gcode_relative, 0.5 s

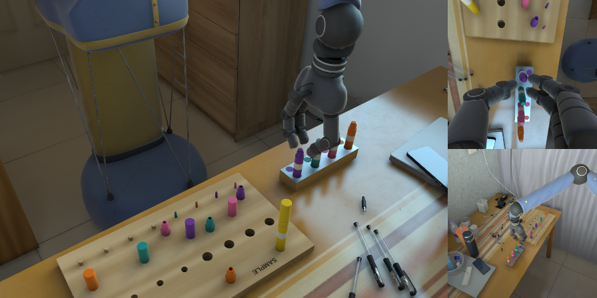R 872 64 122, -7 -6 -100, -100 -4 7, 18, tips 0 -21 177, 15 20 178, -15 19 178. Base. Camera 1369 -461 686, -65 42 -64, 54 84 0

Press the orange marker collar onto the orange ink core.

G91 G1 X29.9 Y-59.2 Z56.6 A0.3 B-0.2 C0.0 S18.4
